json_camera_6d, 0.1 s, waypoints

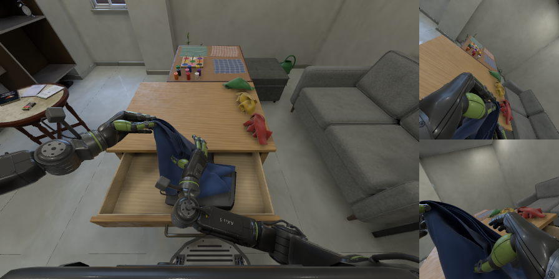R -90 31 553, -49 -40 77, 73 -67 12, 90, tips 15 -6 124, 21 99 125, 4 99 125, -13 100 122, -28 98 106. L -175 -55 465, 95 -7 29, 26 68 -69, 0, tips 14 -37 125, 22 -51 126, 1 -51 126, -12 -47 122, -28 -49 109. Base. Head 0 50. Camera 1337, 0 -64 -77
{"right": {"position": [-0.090, 0.031, 0.553], "rotation": [-0.470, -0.622, -0.626, 0.733, -0.670, 0.115], "gripper": 0.090, "thumb": [0.015, -0.006, 0.124], "index": [0.021, 0.099, 0.125], "middle": [0.004, 0.099, 0.125], "ring": [-0.013, 0.100, 0.122], "little": [-0.028, 0.098, 0.106]}, "left": {"position": [-0.175, -0.055, 0.465], "rotation": [0.149, -0.733, -0.663, 0.260, 0.676, -0.689], "gripper": 0.000, "thumb": [0.014, -0.037, 0.125], "index": [0.022, -0.051, 0.126], "middle": [0.001, -0.051, 0.126], "ring": [-0.012, -0.047, 0.122], "little": [-0.028, -0.049, 0.109]}, "base": [0.000, 0.000, 0.000], "head": [0.000, 0.871]}

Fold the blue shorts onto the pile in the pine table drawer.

{"right": {"position": [-0.087, 0.022, 0.565], "rotation": [-0.479, -0.616, -0.625, 0.723, -0.681, 0.116], "gripper": 0.090, "thumb": [0.015, -0.006, 0.124], "index": [0.021, 0.099, 0.125], "middle": [0.004, 0.099, 0.125], "ring": [-0.013, 0.100, 0.122], "little": [-0.028, 0.099, 0.105]}, "left": {"position": [-0.175, -0.056, 0.464], "rotation": [0.160, -0.730, -0.665, 0.250, 0.681, -0.688], "gripper": 0.000, "thumb": [0.021, -0.075, 0.105], "index": [0.018, -0.028, 0.115], "middle": [0.005, -0.039, 0.120], "ring": [-0.012, -0.047, 0.122], "little": [-0.028, -0.050, 0.109]}, "base": [0.000, 0.000, 0.000], "head": [-0.008, 0.871]}
